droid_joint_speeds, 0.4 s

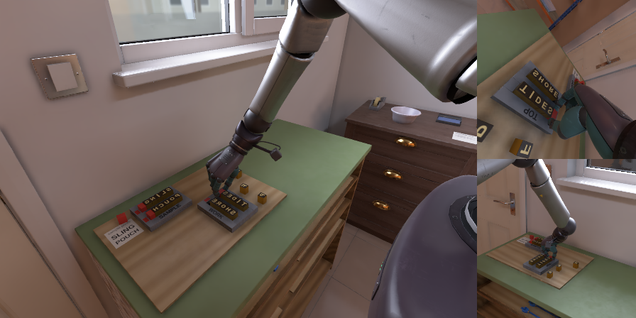R joints 18 70 2 76 54 49 -158, 598 -36 902, 27 1 -96, -5 100 0, 7, tips 16 31 123, 16 61 124, 7 45 62, -10 43 56, -22 42 51. Torso joints 862. Base. Camera 140 307 1361, 63 -57 -52, -68 -73 -2

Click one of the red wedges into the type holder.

[0.00, -0.01, 0.00, 0.01, 0.00, 0.00, 0.01, 1.00, -0.004, 0.001, 0.001, 0.000, 0.000, 0.000, 0.000, 0.000, 0.000, 0.000, 0.000, 0.000, 0.000, 0.000, 0.000, -0.001, 0.000, 0.000, 0.000]
